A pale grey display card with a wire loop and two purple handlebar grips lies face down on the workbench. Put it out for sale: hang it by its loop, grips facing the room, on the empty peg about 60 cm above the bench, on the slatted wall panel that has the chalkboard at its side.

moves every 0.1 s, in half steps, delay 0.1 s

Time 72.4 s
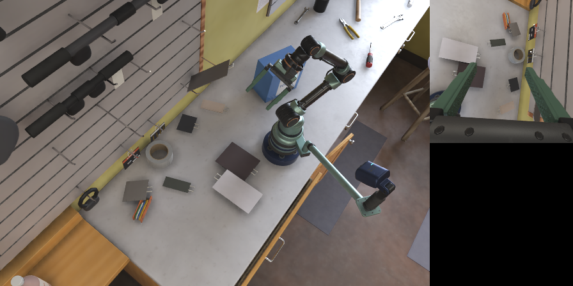C559 R547744436445579473422463551080

hold
R498508499503498500500
R495518496506494499496
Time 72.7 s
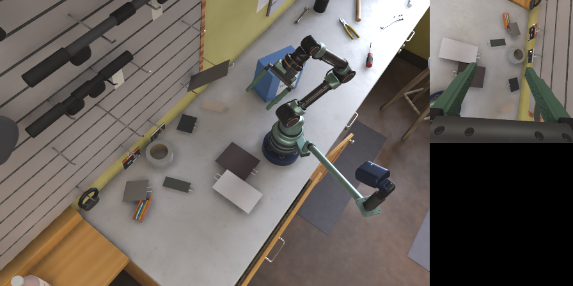C559 R547744436445579473422463551080

R491538493510488497500
R483560489517480495492
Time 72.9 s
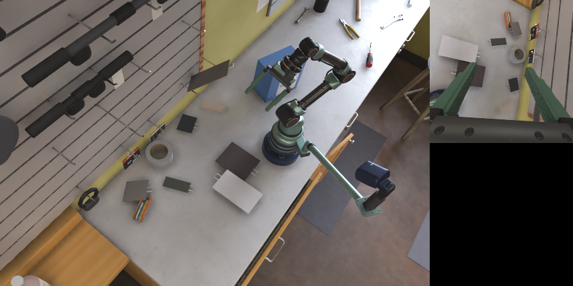C559 R546747435446580474421462547076

R478580485522474495500
R475596483526468493497
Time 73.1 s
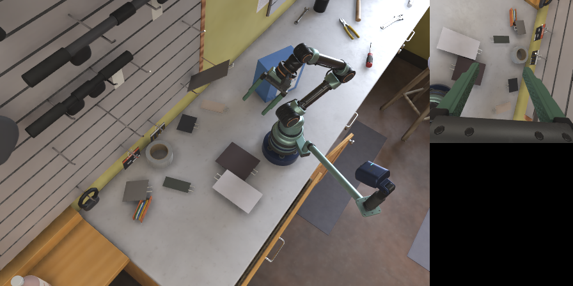C559 R544754434450583475416461538072

R474604482527464491500
R474604482527462491496
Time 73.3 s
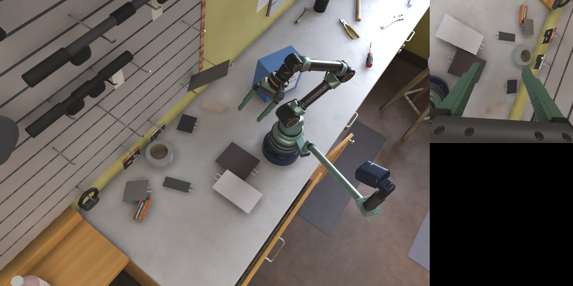C559 R541765432455587478411460523069

R472604481525462491500
R472604481523462490496
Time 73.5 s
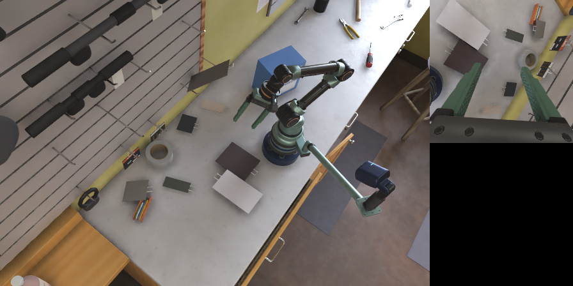C559 R538776430461590480408462507065

R474604482523462490500
R474604482521460489496
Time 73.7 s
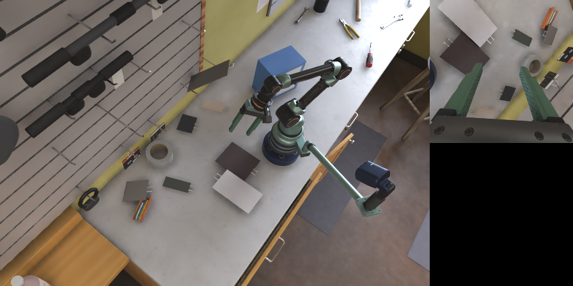C559 R536787428468593483407466490061

R472604481521460489500
R471604482519460489497
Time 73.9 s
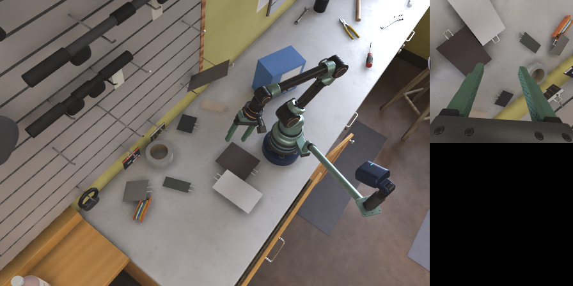C559 R533799426474596486408471474057

R472602483517460488500
R472602481516460487496
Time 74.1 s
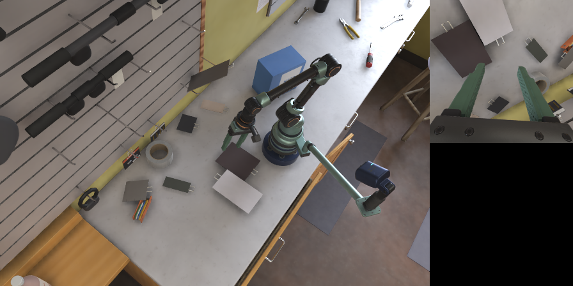C559 R530810425480597489412478459054

R472602481516460487500
R472602481513458487497
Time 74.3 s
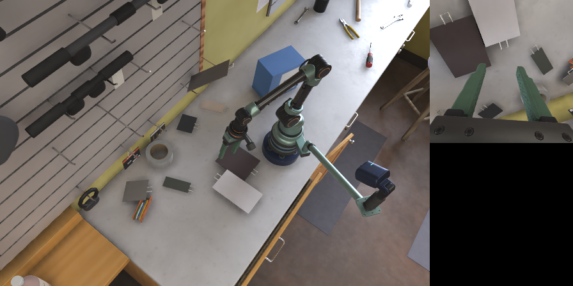C559 R527821423487599493418485445050

R472594481510462487500
R475582483509466489500
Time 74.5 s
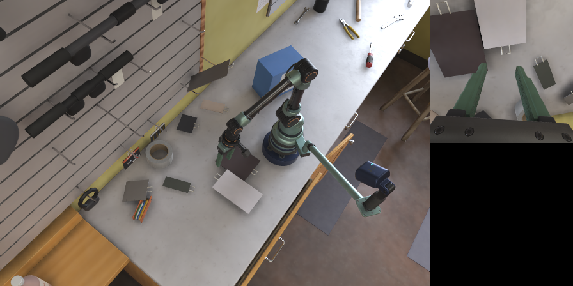C559 R525832421493600496427492432047

R480562487507474491500
R486540492505484494500
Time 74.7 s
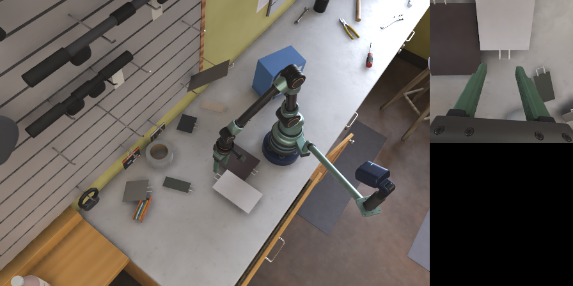C559 R523841420498600499435498424047

R491520495501492498500
R496508499500496500500
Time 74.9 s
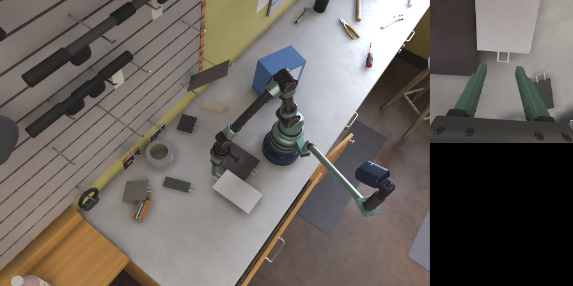C559 R522844419500600500439500421047

hold
hold
